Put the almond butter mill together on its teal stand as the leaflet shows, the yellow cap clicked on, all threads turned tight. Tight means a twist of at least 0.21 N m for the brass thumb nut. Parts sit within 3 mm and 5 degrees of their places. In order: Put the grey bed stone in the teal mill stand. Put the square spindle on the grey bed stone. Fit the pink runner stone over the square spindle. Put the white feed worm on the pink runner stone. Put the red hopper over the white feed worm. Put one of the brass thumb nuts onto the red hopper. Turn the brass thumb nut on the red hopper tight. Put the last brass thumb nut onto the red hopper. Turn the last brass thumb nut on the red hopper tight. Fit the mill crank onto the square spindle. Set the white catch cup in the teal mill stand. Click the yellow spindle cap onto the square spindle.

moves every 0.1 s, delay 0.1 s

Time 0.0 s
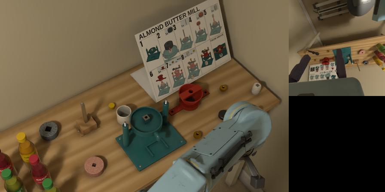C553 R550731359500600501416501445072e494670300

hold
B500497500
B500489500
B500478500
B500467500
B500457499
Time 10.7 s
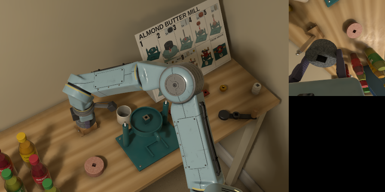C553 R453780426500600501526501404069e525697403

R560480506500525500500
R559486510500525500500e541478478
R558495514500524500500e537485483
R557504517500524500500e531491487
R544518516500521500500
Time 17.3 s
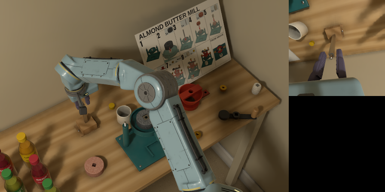C553 R437791451501600500416501446028e503715410

R505506503
R504502503
hold
hold
R500499500500500500480
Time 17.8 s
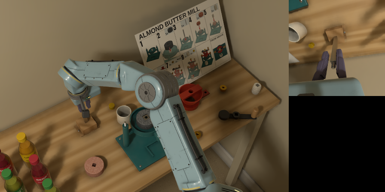C553 R439794452501600501416501446021e504716411

hold
hold
hold
hold
R501500501500500500500
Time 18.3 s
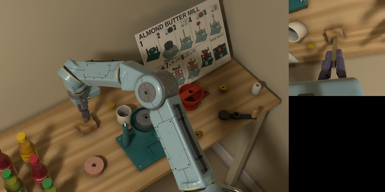C553 R439794452501600501416501446011e504716411

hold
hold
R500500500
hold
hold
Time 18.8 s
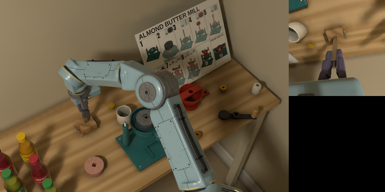C553 R439794452500600501416501446011e504716411

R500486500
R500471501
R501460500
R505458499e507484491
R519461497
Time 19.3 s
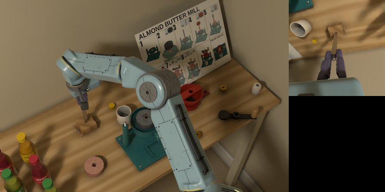C553 R439779452500600501416501446013e506709407

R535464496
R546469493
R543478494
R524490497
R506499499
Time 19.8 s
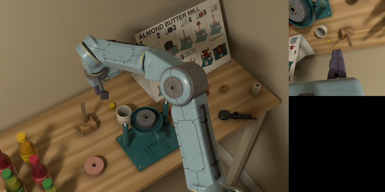C553 R458765449500600501416501446000e521696400

hold
hold
R488504500500488500500
R476510500500476500527
R470515500500469500500
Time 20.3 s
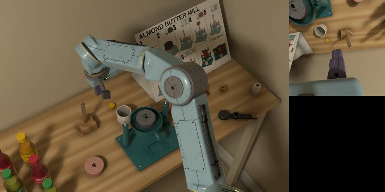C553 R453767449500600501427501431000e518699402

R472516500499468500500
R473519500499467500500
R475522500500469500500
R484522500500478500500
R491521500500487500500e495515509
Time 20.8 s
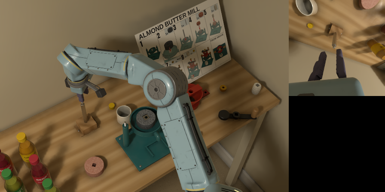C553 R440778449501600500474500403027e508709408

R496513500500495501500
hold
hold
hold
R501504502
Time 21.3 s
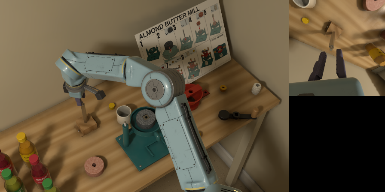C553 R439781449500600500479500402027e508712410

R502508503
R501515502500500499500
R500521500
R499524500
R500522501500500500493
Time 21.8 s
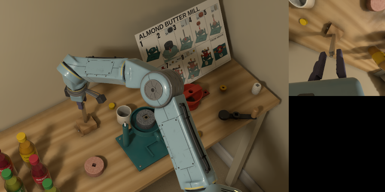C553 R439790450501600500479500402027e507715412

R501515503
R501506505
R501502504
R501501502
hold
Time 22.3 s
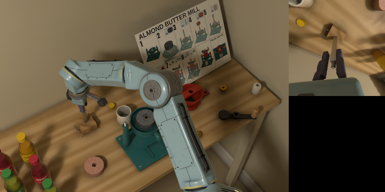C553 R439794451501600500479500402020e507718413

R500499500501500500480
hold
R500500500500500500500
hold
hold
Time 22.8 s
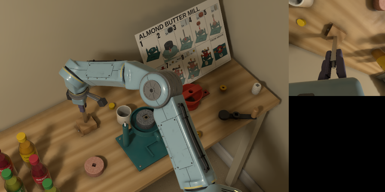C553 R439794451500600501479501402012e507717413

hold
hold
hold
R500486500
R500471500
R501460500
